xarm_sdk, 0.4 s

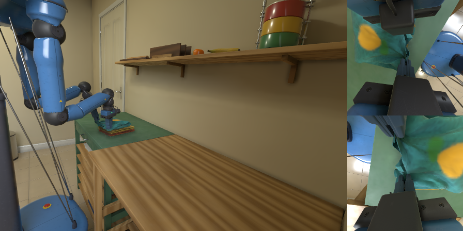R 400 -119 64, 9 9 -99, 93 35 11, 7. L 365 -17 101, 25 -19 -95, -97 -9 -24, 3. Base. Camera -145 -1106 397, 76 61 -21, 64 -76 8
right.set_servo_cartesian([400.3, -118.5, 63.7, 173.6, -2.8, 111.0])
right.set_gripper_position(64)
left.set_servo_cartesian([364.7, -17.4, 101.0, -165.9, -11.6, -87.8])
left.set_gripper_position(27)
base.move(0.0, 0.0, 0.0)

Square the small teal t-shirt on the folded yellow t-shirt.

right.set_servo_cartesian([397.7, -120.9, 68.7, 172.0, -2.9, 111.0])
right.set_gripper_position(70)
left.set_servo_cartesian([364.7, -17.5, 101.1, -165.9, -11.6, -87.8])
left.set_gripper_position(23)
base.move(-0.1, 0.0, 0.0)
